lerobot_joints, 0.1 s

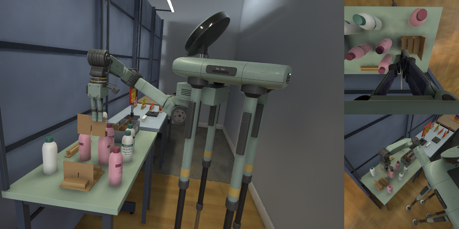R joints -9 114 -70 100 -63 103 -90, 410 411 257, 0 1 -100, -46 89 1, 2. Torso joints 608. Base. Camera -289 957 517, 51 -83 -25, -84 -54 9
{"j1.pos": -9.5, "j2.pos": 113.9, "j3.pos": -70.3, "j4.pos": 100.1, "j5.pos": -62.5, "j6.pos": 102.9, "j7.pos": -90.0, "grip.pos": 2, "t1.pos": 608.2, "forward.pos": 0.0, "left.pos": 0.0, "turn_left.pos": 0.0}

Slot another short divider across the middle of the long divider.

{"j1.pos": -0.5, "j2.pos": 112.6, "j3.pos": -66.0, "j4.pos": 105.5, "j5.pos": -60.8, "j6.pos": 105.0, "j7.pos": -92.3, "grip.pos": 0, "t1.pos": 608.2, "forward.pos": -0.1, "left.pos": 0.0, "turn_left.pos": 0.0}
